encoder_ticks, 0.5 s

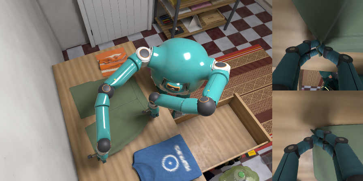R joints 106 52 -85 53 -94 82 -21, 679 -327 853, 9 -22 -97, -70 -71 9, 0, tips 0 -7 145, 12 4 147, -12 1 146. L joints 134 21 -102 109 -75 57 -27, 312 -99 840, -4 -2 -100, -70 -71 4, 0, tips 0 9 145, 12 -4 145, -12 -5 145. Torso joints 410. Base. Camera 869 -17 2103, -48 -16 -86, -28 96 -2
3250,2641,1081,2650,976,2976,1808,0,0,-7,145,12,4,147,-12,1,146,3572,2286,891,3283,1193,2700,1740,0,0,9,145,12,-4,145,-12,-5,145,410,0,0,2048

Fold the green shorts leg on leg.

3276,2767,1106,2808,982,2983,1862,0,0,18,130,12,-19,135,-12,-17,136,3611,2266,913,3272,1215,2739,1752,0,0,-15,130,12,14,136,-12,11,137,410,0,0,2048
